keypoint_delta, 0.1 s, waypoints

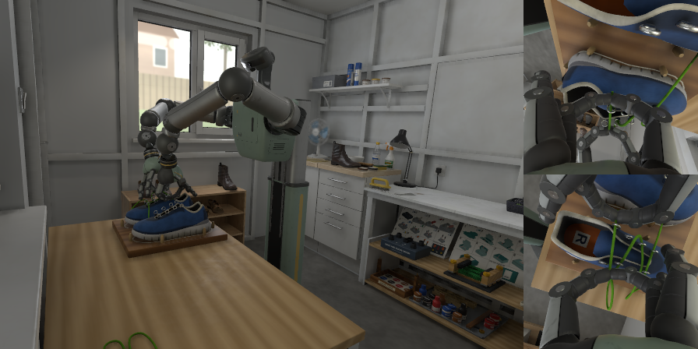R -389 304 1219, 33 90 -29, -56 -6 -83, 0, tips 0 -8 129, 23 78 145, 0 4 130, -23 80 145. L -332 314 1167, -2 95 32, -74 20 -64, 0, tips 0 8 129, 23 -89 140, 0 -4 131, -23 -85 142. Base. Camera 1216, 1 17 99, 100 -5 0

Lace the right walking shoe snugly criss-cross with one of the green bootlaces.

R500499500499501501499501501t500506495i500503498m500490492r500503499 L500500499501500501501500501t500491494i500500500m500514490r500504502 B500500500
